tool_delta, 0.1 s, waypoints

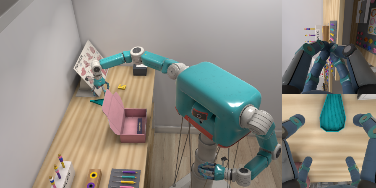R -347 1228 1517, 2 100 0, 80 -1 60, 96, tips 0 -54 123, 55 0 123, 0 54 123, -55 0 123. L 248 1233 847, -91 19 38, 41 64 65, 0, tips 0 5 123, 9 0 124, 0 -6 123, -9 0 123. Base. Camera 2196, -3 64 77, 100 5 0

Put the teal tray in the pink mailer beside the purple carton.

R512501524501501504500t500500500i500500500m500500500r500500500 L500500500499500500500t500495498i493500497m500506497r506500497 B500500500
